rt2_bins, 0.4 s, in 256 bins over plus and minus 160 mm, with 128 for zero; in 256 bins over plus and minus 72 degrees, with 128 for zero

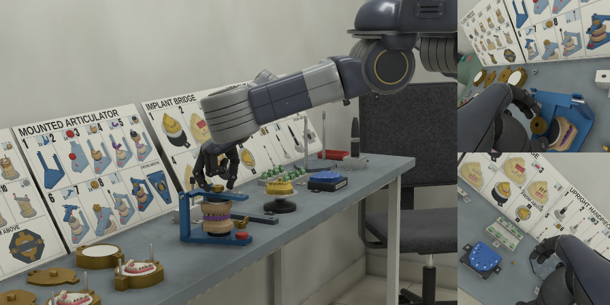R 386 -437 237, 0 0 -100, 100 9 0, 68, tips 15 5 124, 23 88 125, 6 88 125, -10 41 66, -21 40 59. L 459 197 128, 1 0 -100, -70 -71 0, 36, tips 15 -21 125, 24 -73 126, 7 -72 125, -10 -40 66, -21 -39 59. Base. Camera -435 1567 521, 52 -83 -19, -85 -53 -2

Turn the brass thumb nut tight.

0 128 128 128 128 128 128 73 128 128 128 128 128 128 128 128 128 128 128 128 128 128 128 128 128 128 128 128 128 197 128 123 128 128 134 128 128 135 127 128 128 128 128 128 128 128 128 128
